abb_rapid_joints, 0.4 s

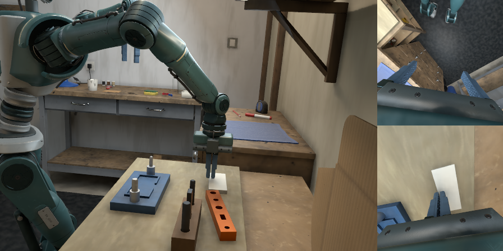R joints -55 115 15 88 -70 50 -44, 404 -508 55, -1 -1 -100, 77 -64 0, 3. L joints 111 28 -85 100 -69 101 -105, 410 79 351, 0 0 -100, 0 100 0, 110. Torso joints 437. Base. Camera -165 -1197 409, 56 80 -23, 83 -56 5
T_ROB_R: MoveAbsJ [-55.2,115.0,14.7,87.7,-70.2,49.6,-44.4], vmax, fine, tool0;
T_ROB_R: g_MoveTo 3.0;
T_ROB_L: MoveAbsJ [110.9,28.1,-84.9,99.9,-68.9,101.0,-105.3], vmax, fine, tool0;
T_ROB_L: g_MoveTo 110.0;
Set_torso [437.2];
Set_base [0.0,0.0,0.0];

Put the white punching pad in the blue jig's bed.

T_ROB_R: MoveAbsJ [-55.3,116.1,16.3,84.9,-67.8,52.1,-47.3], vmax, fine, tool0;
T_ROB_R: g_MoveTo 56.5;
T_ROB_L: MoveAbsJ [110.9,28.2,-85.0,100.0,-68.9,101.0,-105.2], vmax, fine, tool0;
Set_base [-0.1,0.1,0.0];
